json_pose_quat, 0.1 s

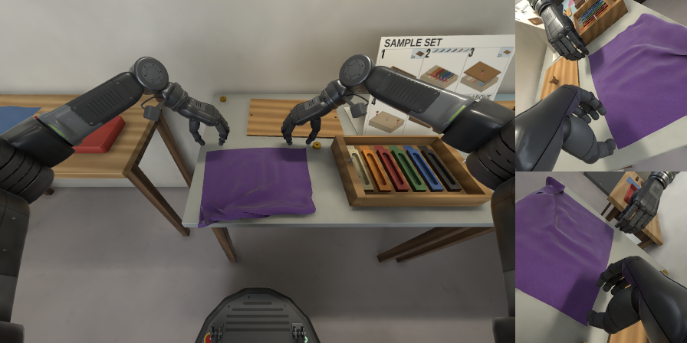R 589 -129 59, -1 0 -100, 3 100 0, 40, tips 15 19 125, 21 74 126, 4 74 126, -12 75 122, -28 77 109. L 585 140 59, 0 0 -100, -10 99 0, 41, tips 15 -19 124, 21 -74 125, 4 -75 126, -13 -75 122, -27 -76 109. Base. Head 0 43. Camera 162 0 469, 60 0 -80, 0 -100 0
{"right": {"position": [0.589, -0.129, 0.059], "rotation": [0.003, -0.017, -1.000, -0.001], "gripper": 0.040, "thumb": [0.015, 0.019, 0.125], "index": [0.021, 0.074, 0.126], "middle": [0.004, 0.074, 0.126], "ring": [-0.012, 0.075, 0.122], "little": [-0.028, 0.077, 0.109]}, "left": {"position": [0.585, 0.140, 0.059], "rotation": [0.002, 0.050, -0.999, 0.001], "gripper": 0.041, "thumb": [0.015, -0.019, 0.124], "index": [0.021, -0.074, 0.125], "middle": [0.004, -0.075, 0.126], "ring": [-0.013, -0.075, 0.122], "little": [-0.027, -0.076, 0.109]}, "base": [0.000, 0.000, 0.000], "head": [-0.001, 0.752]}

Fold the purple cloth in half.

{"right": {"position": [0.594, -0.128, 0.031], "rotation": [0.002, -0.013, -1.000, -0.005], "ring": [-0.013, 0.075, 0.122]}, "left": {"position": [0.585, 0.133, 0.032], "rotation": [-0.002, 0.081, -0.997, 0.006], "thumb": [0.015, -0.020, 0.124], "index": [0.021, -0.075, 0.126], "little": [-0.027, -0.077, 0.109]}, "head": [-0.004, 0.752]}
